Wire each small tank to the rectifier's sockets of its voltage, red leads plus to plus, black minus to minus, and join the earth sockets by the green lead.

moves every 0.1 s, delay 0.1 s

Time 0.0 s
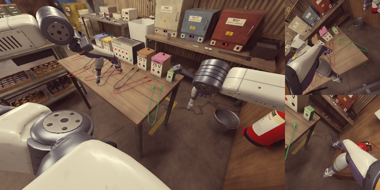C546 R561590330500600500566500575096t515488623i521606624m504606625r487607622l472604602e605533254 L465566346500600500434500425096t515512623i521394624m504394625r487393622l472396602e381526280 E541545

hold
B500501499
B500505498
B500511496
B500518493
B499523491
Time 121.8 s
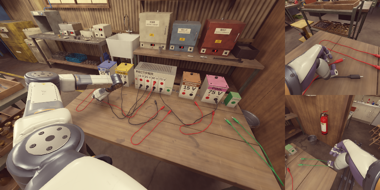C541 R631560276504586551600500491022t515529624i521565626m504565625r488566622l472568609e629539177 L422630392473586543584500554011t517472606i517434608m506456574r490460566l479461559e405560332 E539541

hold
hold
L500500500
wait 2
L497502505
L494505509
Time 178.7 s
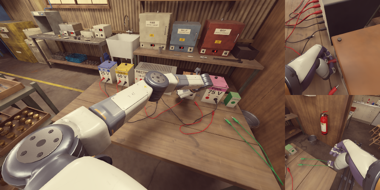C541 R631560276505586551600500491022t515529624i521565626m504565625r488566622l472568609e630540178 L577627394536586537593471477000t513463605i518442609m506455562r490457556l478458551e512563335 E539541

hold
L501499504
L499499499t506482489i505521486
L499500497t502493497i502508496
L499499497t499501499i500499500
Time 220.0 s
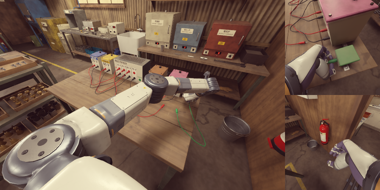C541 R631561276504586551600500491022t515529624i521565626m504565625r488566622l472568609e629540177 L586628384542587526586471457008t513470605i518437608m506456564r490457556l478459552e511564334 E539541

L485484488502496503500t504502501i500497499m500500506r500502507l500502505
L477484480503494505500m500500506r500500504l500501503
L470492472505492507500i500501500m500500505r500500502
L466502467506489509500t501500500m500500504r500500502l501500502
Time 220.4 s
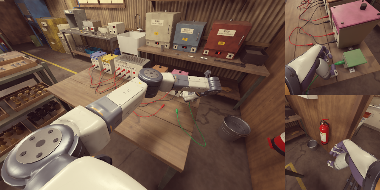C541 R631561276504586551600500491022t515529624i521565626m504565625r488566622l472568609e629540177 L578622377535588533590478462012t517472606i518434608m506456572r490459562l478460556e505560339 E539541

L464511464506488510500
L464516464506488510500r500500502
L468518466506489509500r500500502l500500502e498506500
L471517470505490508500e504498498
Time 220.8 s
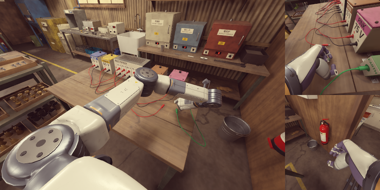C541 R631561276504586551600500491022t515529624i521565626m504565625r488566622l472568609e629540177 L564627364518588545597492475012t517472606i517434608m506456574r490459565l479460558e502562340 E539541

L478513477504492506500r500501501e506493497
L484508484503494505500e508491496
L492505491
hold
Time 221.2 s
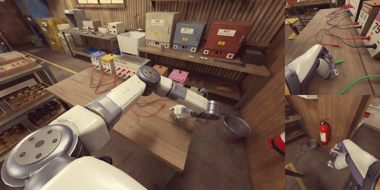C541 R631561276504586551600500491022t515529624i521565626m504565625r488566622l472568609e629540177 L556631357509586550599500483012t517472606i517434608m506456574r490460566l479460559e505560339 E539541

hold
hold
hold
L501502505
L502505510500499500500
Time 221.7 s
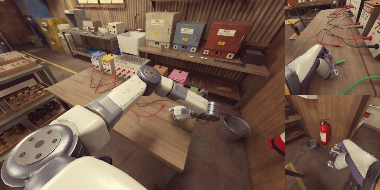C541 R631561276504586551600500491022t515529624i521565626m504565625r488566622l472568609e629540177 L556631357509586550599500483012t517472606i517434608m506456574r490460566l479460559e505560339 E539541

L503509514
L503512513500499500500
L502513508
L500512503t500495500i500505500
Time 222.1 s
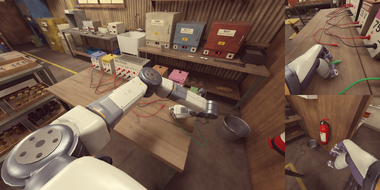C541 R631561276504586551600500491022t515529624i521565626m504565625r488566622l472568609e629540177 L557635362508586550599500485012t517472606i517434608m506456574r490460566l479460559e506563338 E539541

L500508501
L500505500i500505500
Li500505500
Lt500499500i501505500
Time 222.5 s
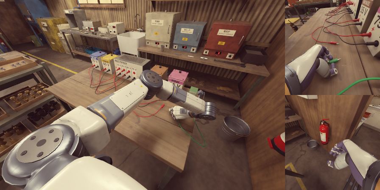C541 R631561276504586551600500491022t515529624i521565626m504565625r488566622l472568609e629540177 L557638362508586550599500485004t517467606i518439608m506456574r490460566l479460559e506564338 E539541

Lt500499500i501505500
Lt500499499i500503498
Lt501492496i502508495m500500498r500499498l500500498
L500499500t502486493i503513492m500500497r500500497
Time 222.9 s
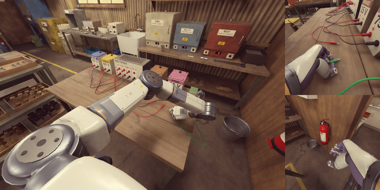C541 R631561276504586551600500491022t515529624i521565626m504565625r488566622l472568609e629540177 L557638362508586550599500485002t517467606i518443608m506456574r490460566l479460559e506564338 E539541

L499492498t501491496i501509496m500500497l501500497
L498483496t501494498i501506498m500500497r500500497
L492470496499502499500i501506497m500500497r500500497l501499498
Re500500499 L485461501499503497500m500500497r500500497l500500498e477467515
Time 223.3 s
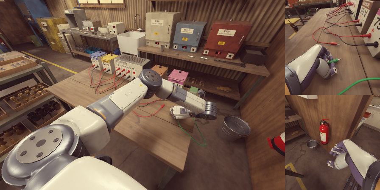C541 R631561276504586551600500491022t515529624i521565626m504565625r488566622l472568609e629540177 L557634361508586550599500484001t518466606i519444608m507456570r491460562l479460556e504560339 E539541

L472464515499504496500t501493496i502507496m500500497r500500497l500500498
L463476528498505495500t501491495i502509495m500500497l500500498
L457489539498506496500t501492496i502508496m500500497r500499497l500499498
L457498543498506496500t500494497i500506496m500500497l500499498
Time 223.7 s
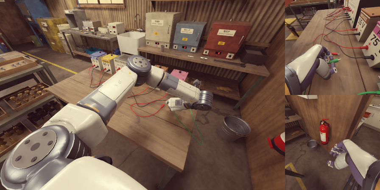C541 R631561276504586551600500491022t515529624i521565626m504565625r488566622l472568609e629540177 L546621368516587547597494478001t518466606i519444608m507456566r491460559l479460554e486549348 E539541

L458502544498505496500t501494497r499499498l500499498
L458502543498505496500m500499498r499499499
L458501544499505496500l500499499
L458502544499505496500
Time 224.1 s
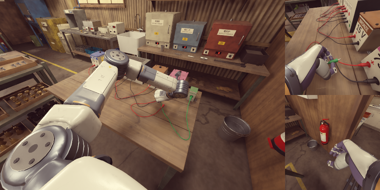C541 R631561276504586551600500491022t515529624i521565626m504565625r488566622l472568609e629540177 L529622385524587543595488471001t518466606i519443607m507455563r490459556l478459551e465548352 E539541

L458503543499504496500r500498499
L457503544498504495500
L458502543498505495500e458499495
L458502544499505496500t501493497i502507497
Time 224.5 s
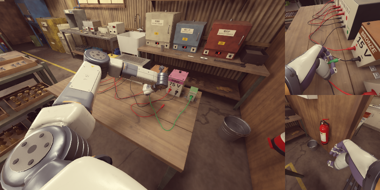C541 R631561276504586551600500491022t515529624i521565626m504565625r488566622l472568609e629540177 L513623402532586539592481466001t518466606i519443607m507455563r490457556l478458551e446548351 E539541

L459502543499505496500t501492496i502509496
L458503543499504497500t501490495i502510495
L460505542499504496500t501488494i501511493
L464507538499504496500t502487493i502513492
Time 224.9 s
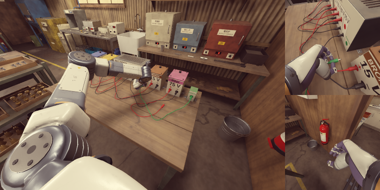C541 R631561276504586551600500491022t515529624i521565626m504565625r488566622l472568609e629540177 L497624419539585535589476460001t518466606i520444608m507455563r490457556l478458551e435550349 E539541

L474510527499504496500t502486492i502514491
L484511515499504497500
L494507506
Lt501490495i501510494
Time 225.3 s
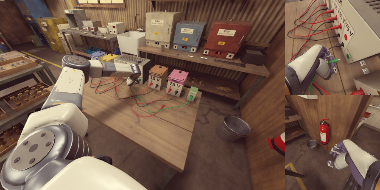C541 R631561276504586551600500491022t515529624i521565626m504565625r488566622l472568609e629540177 L488628429545583532585471456001t518465606i520444608m507455563r490457556l478458551e432553347 E539541

Lt501494497i500506496
hold
hold
hold
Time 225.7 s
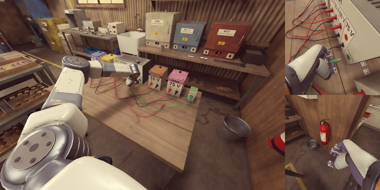C541 R631561276504586551600500491022t515529624i521565626m504565625r488566622l472568609e629540177 L488628429545583532585471456001t518466606i519443608m507455563r490457556l478458551e432553348 E539541

L503501506497501502500
L507501511494501503500
L509500514493500504500
L509500513493500504500
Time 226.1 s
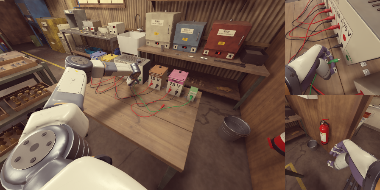C541 R631561276504586551600500491022t515529624i521565626m504565625r488566622l472568609e629540177 L489628432543586527585471457001t518466606i519443607m507455563r490457556l478458551e439553350 E539541

L506500510
L505500507
L503499505
L503499504500500500500
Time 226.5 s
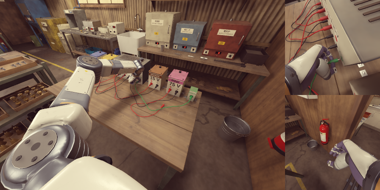C541 R631561276504586551600500491022t515529624i521565626m504565625r488566622l472568609e629540177 L491628435541589523586471458001t518465606i519443607m507455563r490457556l478458551e445554351 E539541

Lt502493497i501508496
L503501504t502491496i501510495
Lt503490495i502511494
Lt503488494i502512493
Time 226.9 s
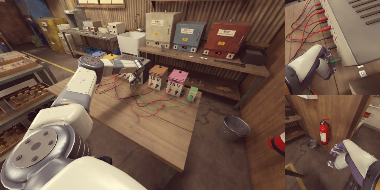C541 R631561276504586551600500491022t515529624i521565626m504565625r488566622l472568609e629540178 L492628436540589523586471458001t516465605i519443607m507455563r490457556l478458551e446554351 E539541

Lt503487493i501514492
Lt503486493i498515490
hold
L501500500
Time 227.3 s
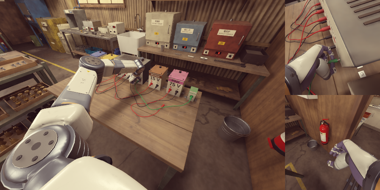C541 R631561276504586551600500491022t515529624i521565626m504565625r488566622l472568609e629540177 L492628436541588523586471458001t516465605i520444608m507455563r490457556l478458551e446554351 E539541

Lt504488494i502512492
Li503511493
L500500502499500501500t504487493i502513491
L503498503497500502500t504485492i502515489
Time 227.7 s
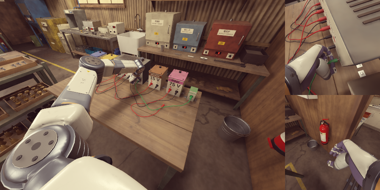C541 R631561276504586551600500491022t515529624i521565626m504565625r488566622l472568609e629540177 L492628436541588523586471458001t517465606i519444608m507455563r490457556l478458551e447554351 E539541

L504498505496500503500t504484492
L506499507t505482490i504517488
L507500508t505479488i505519486
L508500508t505477486i505521484
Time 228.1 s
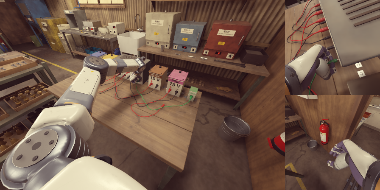C541 R631561276504586551600500491022t515529624i521565626m504565625r488566622l472568609e629540177 L493628437538591519587472459001t517465605i519444608m507455563r490457556l478458551e452555352 E539541

L508499509t506476485i505522483
L509500510
L510500510t506477485
hold
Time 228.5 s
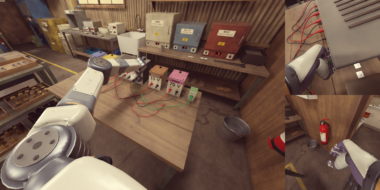C541 R631561276505586551600500491022t515529624i521565626m504565625r488566622l472568609e630540178 L494628440538591519587472459000t515464605i519443608m507455563r490457556l478458551e455556353 E539541

L508499506
hold
hold
hold
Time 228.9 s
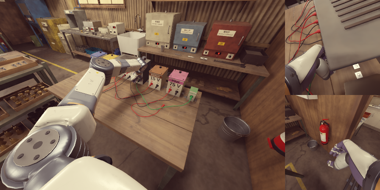C541 R631561276505586551600500491022t515529624i521565626m504565625r488566622l472568609e630540178 L495628440538591519587472460000t514464605i518443608m507455563r490457556l478458551e456557353 E539541

L504499502
L500500499499501499500t505482489i504519487
L499500498t501494497i501507497
L499500497t499501500i499499500
Lt499503501i499497500
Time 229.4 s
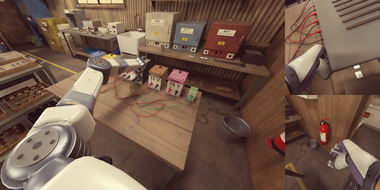C541 R631561276504586551600500491022t515529624i521565626m504565625r488566622l472568609e629540177 L493628439539590519587471459000t515464606i518443609m507455563r490457556l478458551e452556352 E539541

L500500498t499505501i499495500e500496501
L498494496501500501500t501509501i499492499m500501505r500502504l501502502
L496486493502501501500t502505500i499492499m500501506l500501502
L500480481504502501500t503502500i500496499m500500506r500502507l501502506
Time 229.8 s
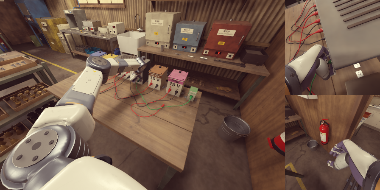C541 R631561276504586551600500491022t515529624i521565626m504565625r488566622l472568609e629540177 L493626438538590519587472459011t515472607i517435608m507456565r490458558l479459552e450553352 E539541

L507478467505503502500i500500499m500500506r500500504l500501504
L518485455506504503500i500501500m500500505r500500502
L526495451505504503500m500501504r500500502l500500502
L531503449505503503500
